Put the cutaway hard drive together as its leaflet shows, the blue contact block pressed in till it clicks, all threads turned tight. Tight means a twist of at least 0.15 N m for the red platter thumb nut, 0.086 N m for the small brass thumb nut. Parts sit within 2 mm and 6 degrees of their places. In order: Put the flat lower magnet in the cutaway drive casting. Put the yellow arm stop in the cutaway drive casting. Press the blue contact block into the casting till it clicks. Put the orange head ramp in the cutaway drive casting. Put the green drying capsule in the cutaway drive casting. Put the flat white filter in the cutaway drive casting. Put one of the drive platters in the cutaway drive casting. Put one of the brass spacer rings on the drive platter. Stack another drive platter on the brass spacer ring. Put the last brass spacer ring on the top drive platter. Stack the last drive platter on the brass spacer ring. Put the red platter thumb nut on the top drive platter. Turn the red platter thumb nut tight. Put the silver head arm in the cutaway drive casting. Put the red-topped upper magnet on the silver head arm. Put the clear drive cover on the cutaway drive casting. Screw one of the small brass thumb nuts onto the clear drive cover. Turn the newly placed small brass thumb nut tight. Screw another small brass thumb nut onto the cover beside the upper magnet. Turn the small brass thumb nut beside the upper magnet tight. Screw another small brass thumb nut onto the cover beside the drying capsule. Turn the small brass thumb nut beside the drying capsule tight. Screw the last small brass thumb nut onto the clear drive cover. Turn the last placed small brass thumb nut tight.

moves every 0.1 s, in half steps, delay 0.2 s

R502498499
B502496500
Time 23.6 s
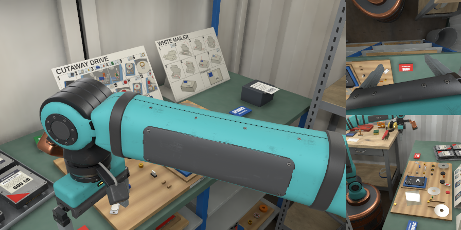C530 R468608339500600500442500419110

B506486500
B511473501
B516460501
B521450501
B524443501
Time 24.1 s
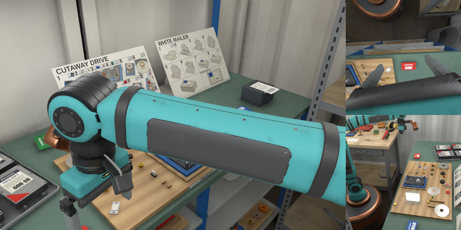C530 R470608348500600501442500419110

B525440501
B525441501
B523446501
B519454500
B514466500
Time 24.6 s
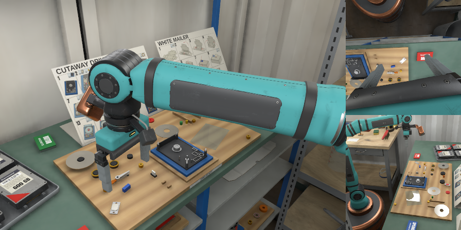C530 R477608379500600500442500418110

B509479500
hold
hold
hold
hold
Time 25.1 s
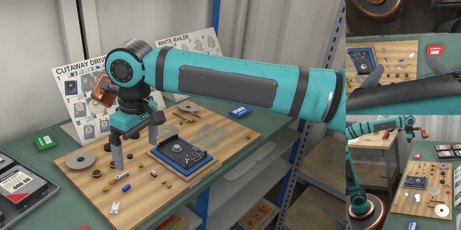C530 R479608389500600500442500418110

hold
E505505
E524525
E553557
E586593
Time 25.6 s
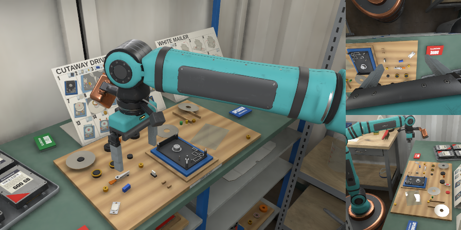C530 R479608389500600500442500418110

E611620
E622632
E616626
E595603
E562567
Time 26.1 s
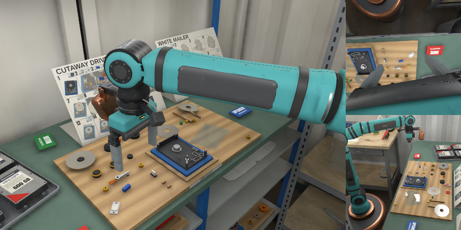C530 R479608389500600500442500418110

hold
hold
hold
hold
hold
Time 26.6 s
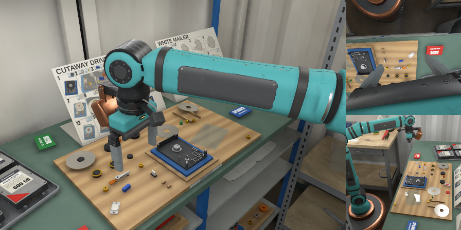C530 R479608389500600500442500418110

hold
R497508500500520500494
R493518500500540500500
R490528500500558500494
R490532501500562500500
R489534500500566500494
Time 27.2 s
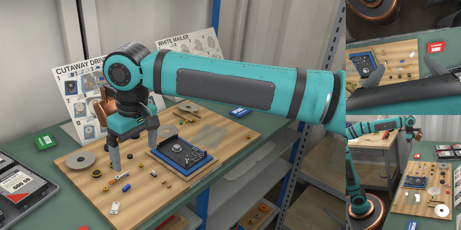C530 R478611389500600500427500431098

R486534502500566500500
R487532502500566500494
R488532501500566500500
R489532500500566500494
R487534501500566500500
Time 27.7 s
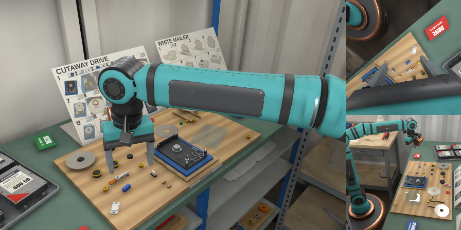C530 R474620389500600500402500482080

R488532502500566502494
R488532502500566502500
R488532501500566500494
R488534500500566500500
R486534502500566500494
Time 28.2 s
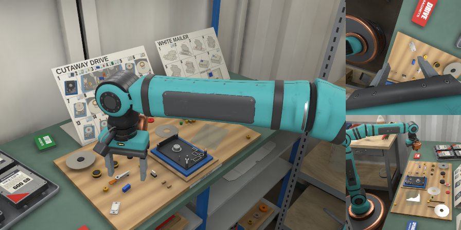C530 R472627390500600500404500528068

R487532501500566500500
R488532502500566500494
R488532501500566500500
R488532502500566500496
R489532500500566500500
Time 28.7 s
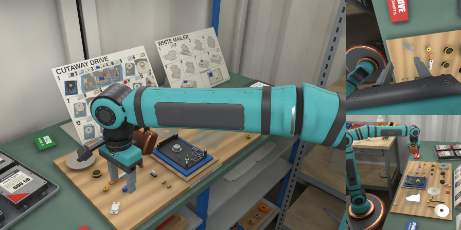C530 R468635390500600500431500572056

R487534500500566500500
R487536502500566500500
R488536503500568500500
R489534502500564500500
R489530502500554500500
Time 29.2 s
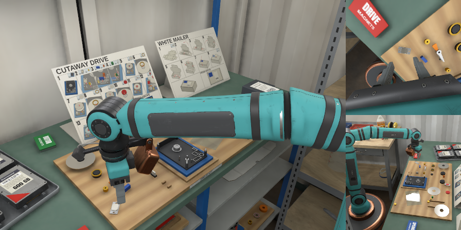C530 R465643390500600500476500597052

R494528499500538500500
R498520500500522500500
hold
hold
hold
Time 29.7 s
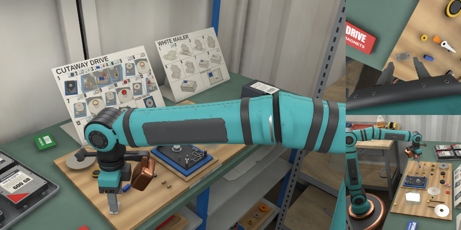C530 R463649390500600500505500600052

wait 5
R504496500
hold
hold
hold
R502512500
R502524500
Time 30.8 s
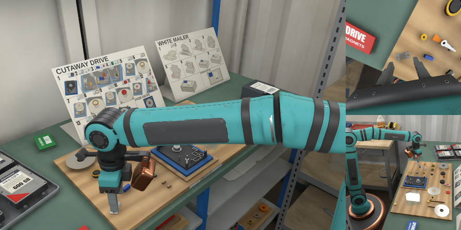C530 R463649390500600500504500600052

R502532500
R500526500
R502516500
R502508500
hold
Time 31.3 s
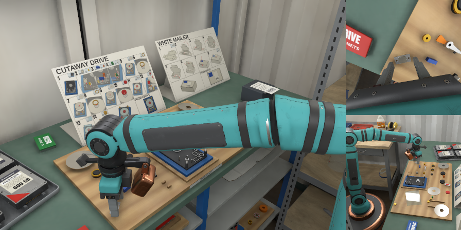C530 R463654390500600500504500600052

R502500500
R502498500500500500494
hold
R502498500500500500494
hold
